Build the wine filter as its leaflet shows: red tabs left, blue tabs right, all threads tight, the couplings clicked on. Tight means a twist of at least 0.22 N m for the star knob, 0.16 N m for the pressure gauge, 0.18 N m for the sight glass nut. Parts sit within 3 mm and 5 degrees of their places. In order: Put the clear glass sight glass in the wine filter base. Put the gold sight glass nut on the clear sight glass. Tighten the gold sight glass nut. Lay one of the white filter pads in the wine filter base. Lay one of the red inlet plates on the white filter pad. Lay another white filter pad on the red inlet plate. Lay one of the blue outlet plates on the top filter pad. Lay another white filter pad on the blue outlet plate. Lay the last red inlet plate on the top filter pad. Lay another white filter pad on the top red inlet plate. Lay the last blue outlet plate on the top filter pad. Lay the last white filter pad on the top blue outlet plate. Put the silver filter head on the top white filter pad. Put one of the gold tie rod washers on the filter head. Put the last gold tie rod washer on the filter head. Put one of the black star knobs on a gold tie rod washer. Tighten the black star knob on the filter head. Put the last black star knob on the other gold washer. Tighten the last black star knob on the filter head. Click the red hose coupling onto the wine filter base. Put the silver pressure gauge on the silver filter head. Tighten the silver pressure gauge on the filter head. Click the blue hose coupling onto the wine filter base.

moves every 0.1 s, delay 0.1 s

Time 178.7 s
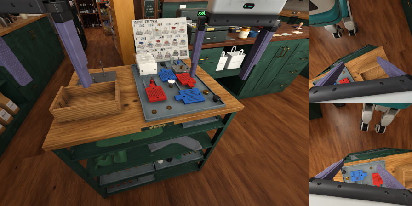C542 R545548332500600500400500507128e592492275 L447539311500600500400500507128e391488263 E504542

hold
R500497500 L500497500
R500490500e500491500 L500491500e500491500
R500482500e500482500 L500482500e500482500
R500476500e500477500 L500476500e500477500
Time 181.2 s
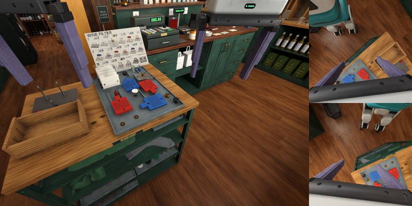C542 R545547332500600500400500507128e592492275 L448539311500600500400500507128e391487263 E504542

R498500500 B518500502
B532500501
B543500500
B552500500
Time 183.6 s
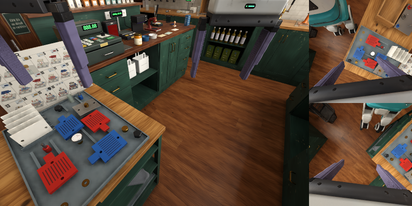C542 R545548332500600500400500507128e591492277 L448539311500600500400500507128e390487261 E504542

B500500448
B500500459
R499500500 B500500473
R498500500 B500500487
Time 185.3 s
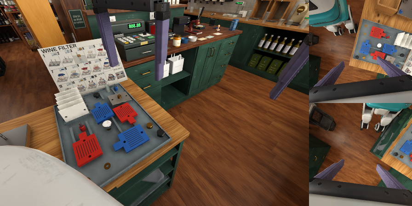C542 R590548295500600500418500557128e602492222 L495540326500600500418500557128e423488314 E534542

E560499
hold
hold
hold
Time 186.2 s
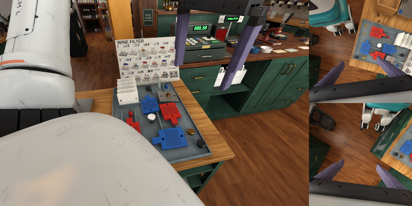C542 R606548261500600500442500581128e593492188 L528540323500600500443500582128e455488335 E554541

R508486458 L492527542504525500460
R509486456e499500461 L491529547505529501500e487524515
R509486455e497501462 L491532550506530502460e487524512
R509486454e497504464 L491532550507530502460e487524511
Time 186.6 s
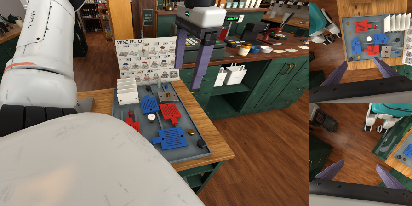C542 R610542242500600501442500581128e594492173 L524552342500600506479494598094e451498342 E554541

R509486455e496506466 L491532551507531502460e487524510
R509486455e495506469 L491531551507531503476
R509486455e495508470 L490532551507530504500
R509486455e495508472 L491532551507530504500e491526508
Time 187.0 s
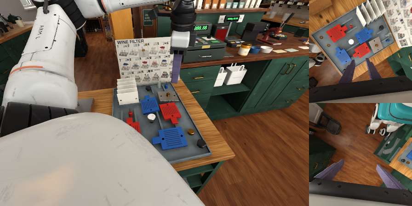C542 R614536222500600501442499581128e592495157 L520566364501599514525486596042e446508346 E554541

R509485455e493507474 L491531551507531505500
R508486455e485499475 L491532551507530505500e495523505
R508486455e477490476 L491531551507530506500e496521505
R508485457e474486479 L491531551507530506500
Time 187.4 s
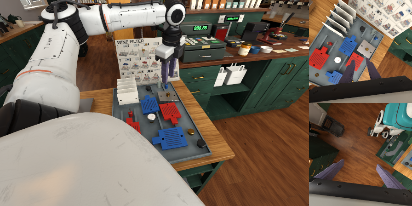C541 R618530203500600501442499581128e588497145 L516580385502598522565482574042e443518349 E554541

R508487462e477487484 L491531551507530507500
R506491470e482489490 L491531552508530508500
R504495484e490493496 L492531552508530508500e507515504
R502498495e497497500 L492531551507529508500
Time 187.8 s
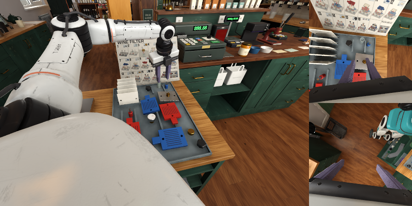C541 R620525188500600501442499581128e578493137 L512594408502595530593487535042e444524351 E554541

Re500498501 L492529547507526508500
L494524541507523507500
L496518532505518506500
L498513523504513504500
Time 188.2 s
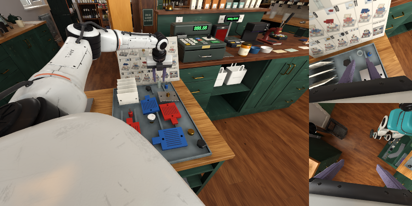C542 R621525187500600500442500581128e577492137 L508606426503593536600497498042e449529353 E554541

L501506512503507502500
L501501504
hold
hold
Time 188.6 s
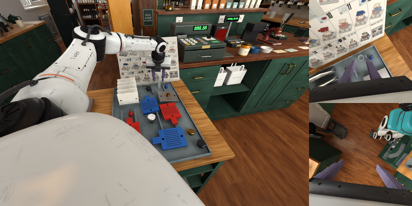C541 R621525187500600500442500581128e577492137 L508609431504592539599500489042e452531353 E554541

hold
L502509506
L504518511
L504521510
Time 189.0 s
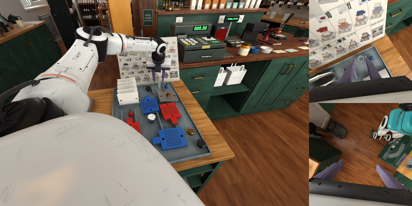C541 R621525187500600500442500581128e577492137 L508611432504592539599500490042e454532354 E554541

L502518508
L500512506
L501507504500501500493
L500504502
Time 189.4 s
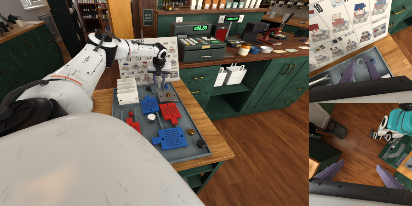C541 R621525187500600500442500581128e577492137 L509618436504592539599500489042e459536354 E554541

hold
L500500500500500500493
hold
L500500500500500500493
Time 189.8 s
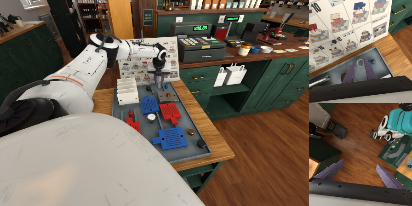C541 R621525187500600500442500581128e577492137 L509619436504592539599500489028e460536354 E554541

hold
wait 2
L500500500500500500493
L500498500500500500504
L500485500
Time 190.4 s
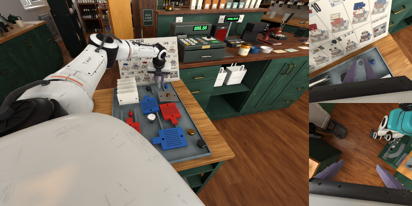C541 R621525187500600500442500581128e577492137 L509619436504592539599500489026e460536354 E554541

L500470500
L500460499
L500457499e496481498
L500457500
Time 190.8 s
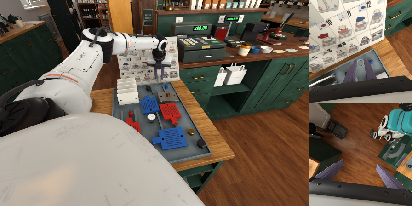C541 R621525187500600500442500581128e577492137 L509605436504592539599500489027e457533354 E554541

L500459500
L500465500
L500472500
L500484500
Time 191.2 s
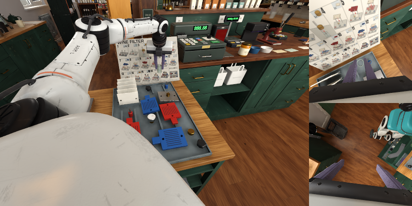C541 R621525187500600500442500581128e577492137 L509588436504592538599500489027e457526353 E554541

hold
hold
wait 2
B500500501
B500500509
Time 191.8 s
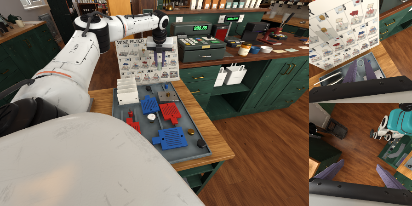C541 R621525187500600500442500581128e577492137 L509586436504592539599500489027e457524353 E554541

B500500523
R499500501 B500500539
R499500502 L498501501 B500500553
L498500501 B500500563
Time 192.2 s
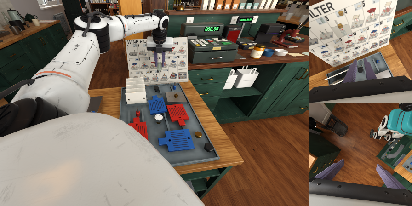C541 R621525188500600500442500581128e575492135 L509586436504592539599501489027e460524353 E554541

R500500501 L498500500 B500500568
B500500568
L500500500 B500500564
L501500500500499500500 B500500556
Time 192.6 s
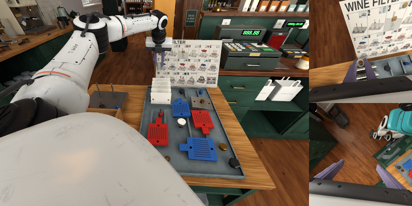C542 R621525188500600500442500581128e575492135 L508586436504592539599500489027e460525353 E554541

B500500545
B500500531
R500500499 L501499499 B500500514
R500500498 L503499499
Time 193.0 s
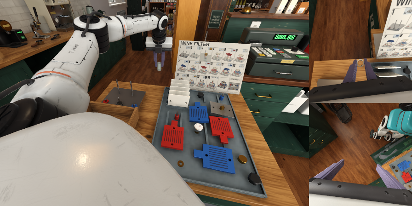C542 R621525188500600500442500581128e577492136 L508586436504592538599500490027e457525353 E554541

hold
hold
L499500501500501500500
hold
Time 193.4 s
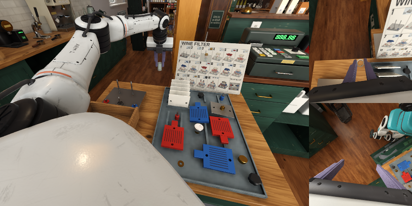C541 R621525188500600500442500581128e577492137 L509586436504592539599500489027e457524353 E554541

hold
hold
L495489493
L489480485500499500500
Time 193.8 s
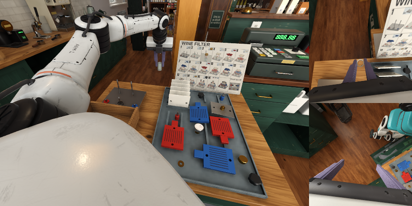C541 R621525188500600500442500581128e577492137 L509586435504592538599500489027e457525353 E554541

L480485472
L472497462499498500500
L467505456499498500500
L465508454499498500500
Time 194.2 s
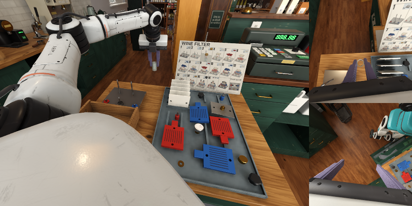C541 R621525188500600500442500581128e577492137 L499581423504592539600500491027e441525350 E554541

L465509454499497501500
L464509455498497501500
L461511458498497501500
L458512461499497500500e465537472
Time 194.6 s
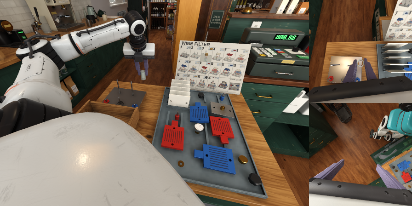C541 R621525188500600500442500581128e577492137 L484584403502592540600500494027e420537343 E554541

L454513466499497500500e468540468
L452515472499496501500e473538466
L454516479499496501500e478532466
L459516485499497501500
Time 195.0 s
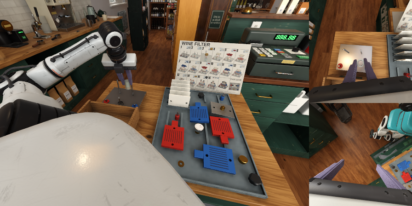C541 R621525188500600500442500581128e577492137 L464590390501592540600500499027e405554328 E554541

L470517491499498501500
L483516495
L493510498500499501500
hold
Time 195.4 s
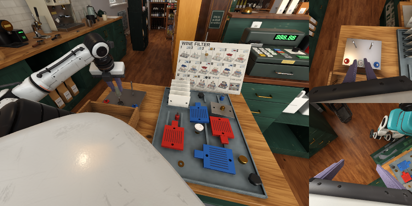C541 R621525188500600500442500581128e577492137 L453597386499592539600500502027e399562317 E554541

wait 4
L500500500
hold
hold
L500504500
L500509501
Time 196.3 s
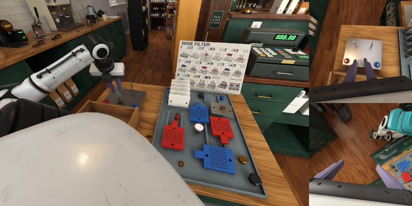C542 R621525188500600500442500581128e577492137 L453597386499592539600501502027e399562317 E554541

L500514501e499505496
L500518500500500499500e500506495
L500520500e499505494
L500520500e498503494
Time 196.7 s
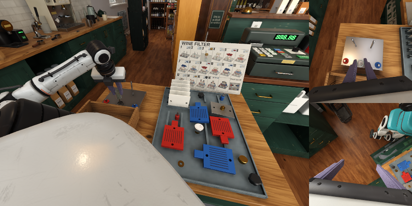C542 R621525188500600500442500581128e577492137 L453603386499592539600500502027e398563315 E554541

L500517500500500500500e498502496
L500514499e499502497
L500509500
L500506500
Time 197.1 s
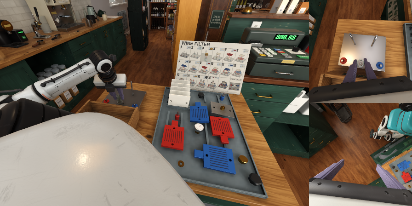C542 R621524188500600500442500581128e577492137 L453610386499592539600500502027e398564313 E554541

L500506500
L500506500
hold
hold
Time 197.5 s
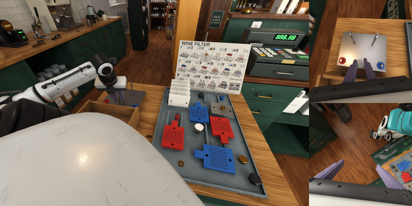C541 R621525188500600500442500581128e577492137 L453612386499592539600500502027e397564313 E554541

hold
L499503500499500500510
hold
L500503500500500500500
hold
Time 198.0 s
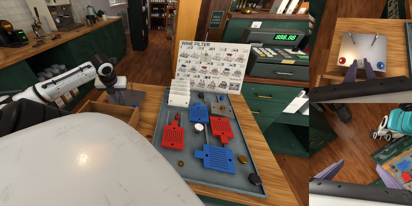C541 R621525188500600500442500581128e577492137 L453612387499592539600500502027e397564313 E554541

hold
hold
L501490499
L504473499500501500500e504497508
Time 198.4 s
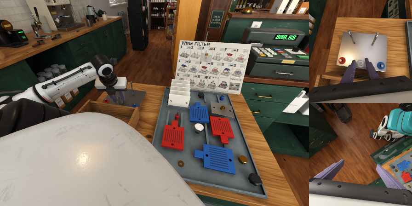C542 R621525188500600500442500581128e577492137 L453613386499592539600500503037e397564313 E554541

L518468496498505502500e509491520
L538478491496511505500e515480534
L553490486496515506508e521471541
L558498484496517506500e525464541
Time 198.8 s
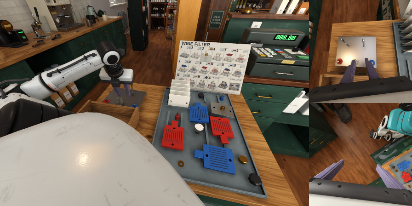C541 R621525188500600500442500581128e577492137 L465602384499593536600505491037e401560321 E554541

L559502481495518506500e531457541
L559505476494518506500
L558505472494518505500
L556504470495519504500
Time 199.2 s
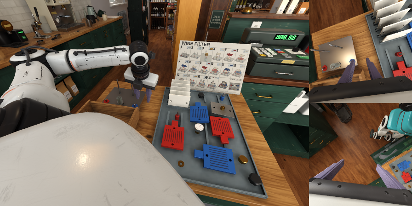C542 R621525188500600500442500581128e577492137 L490603374498596530593513465045e415542339 E554541

L555505467494519504500
L555505465494518503500
L554504464494518503500
L553504463495519503500
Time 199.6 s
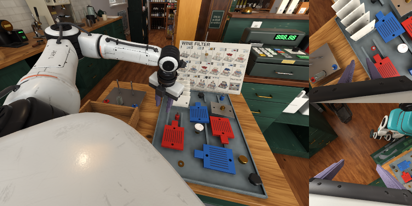C542 R621525188500600500442500581128e577492137 L514605360498597523579515440045e437529350 E554541

L552504462495519502500
L553503462495518502500e557489501
L552503463495518502500e558490496
L552504463494519501500e555494492
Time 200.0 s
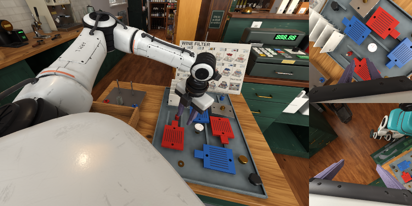C542 R621524188500600500442500581128e577492137 L536606343499599516558514420045e463523353 E554541

L552504462494519501500
L552503463495518501500
L552504463495518500500
L552504463495519500500e549508478
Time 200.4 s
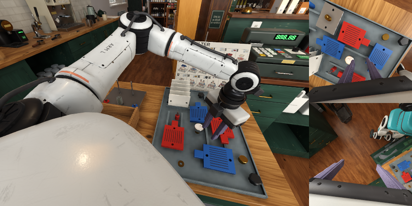C542 R621525188500600500442500581128e577492137 L559608327499600508534508406045e488522347 E554541

L549503465495518500500e546507475
L546503467496516499500
L538503473497513499500
L528502480498510499500
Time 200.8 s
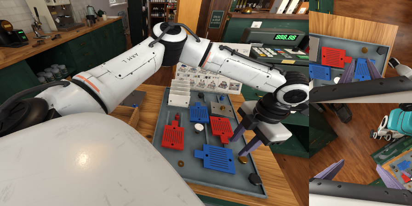C541 R621525188500600500442500581128e577492137 L579610311499600502508502400045e508526337 E554541

L518501489498507499500
L508500496
hold
hold
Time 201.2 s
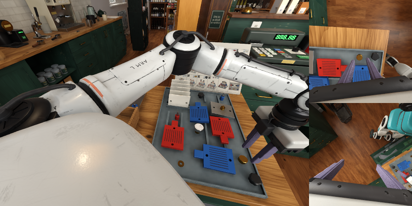C541 R621525188500600500442500581128e577492137 L585610307499600499500499400045e516529331 E554541

hold
hold
hold
Le498510503
Le498519504
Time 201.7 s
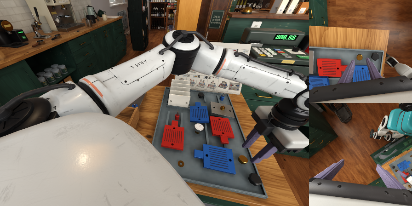C541 R621525188500600500442500581128e577492137 L586610307500600500500500400045e515529331 E554541

Le498524504
Le499523503
Re500501500 Le499518501
hold
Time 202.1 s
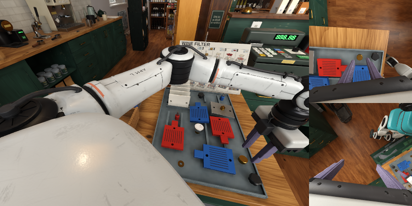C541 R621524188500600500442500581128e577491137 L585610307500600499500499400045e515538333 E554541

hold
L500501500
hold
hold
L501512502501500500500
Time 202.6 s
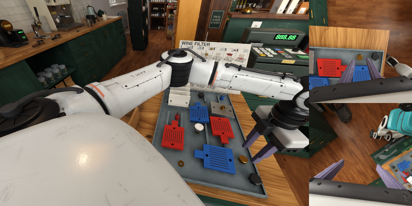C542 R621524188500600500442500581128e577492137 L585610307500600500500500400045e515540333 E554541

L502524503
L502529502
L501526501
L500519500
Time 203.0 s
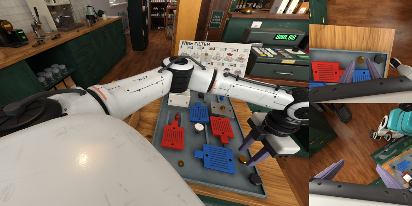C542 R621524188500600500442500581128e577492137 L586620308500600500500500400045e515545332 E554541

L499512500500500499460
L500505500500500499460
L500502500500500500460
L500500500500500500466
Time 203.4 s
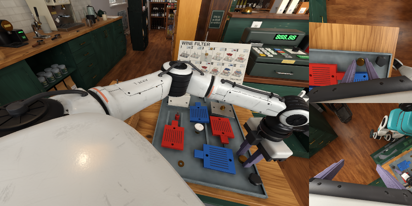C542 R621524188500600500442500581128e577492137 L586624308500600500500500400029e515548332 E554541

hold
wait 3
L500482500
L498465501500499500500
L488459507500491500500
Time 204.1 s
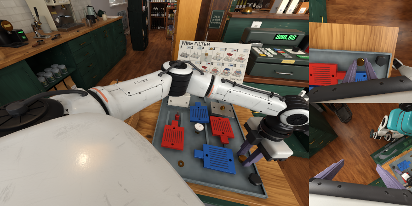C542 R621524188500600500442500581128e577492137 L586622308500600500500500400029e515547332 E554541

Re500499500 L474465515500481501500e477481521
L461476523499472501500e464485528
L453487527499466500500
L449494529500463500500
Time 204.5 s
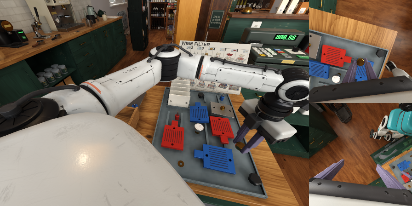C541 R621525188500600500442500581128e577492137 L576607314501600501526500403029e505539340 E554541

L448496531500462501500
L447497531499461501500
L446498530499461501500
L446498530500461501500e444497511
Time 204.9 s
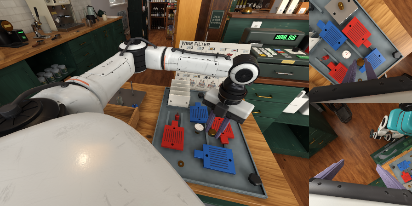C541 R621525188500600500442500581128e577492137 L554605327501600500574499432029e482539351 E554541

L447497531500461501500e444496505
L448497531499462501500e443497500
L447497531499462501500
L447497530500462501500
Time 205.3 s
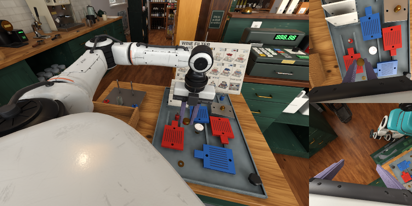C541 R621525188500600500442500581128e577492137 L531603341501600500599499484029e456538354 E554541

L447497530500462501500
L448497530500462501500
L448497530500462501500
L448497530500462500500
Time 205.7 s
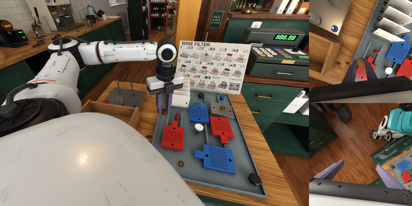C541 R621525188500600500442500581128e577492137 L508602354501600500591499541029e433538349 E554541

L447497530500462500500
L447497531500462501500
L448497530500462501500
L448496530500462501500e476502481
